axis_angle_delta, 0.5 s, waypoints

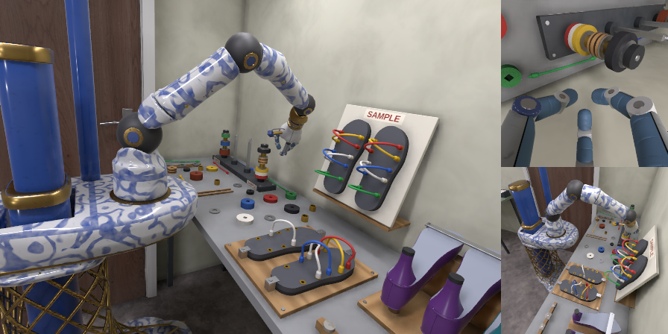R 636 128 194, 19 58 -79, 52 62 59, 20, tips 0 -18 147, 16 9 146, -15 9 147. Base. Camera -59 -765 451, 50 82 -29, 86 -49 9

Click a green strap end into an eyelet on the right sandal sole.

position: 2.1 1.0 -3.2; rotation: 0.36 0.56 -0.75 33.0; gripper: 2.0; thumb: 0.0 0.0 0.0; index: 0.0 0.0 0.0; middle: 0.0 0.0 0.0
base: 0.0 0.0 0.0
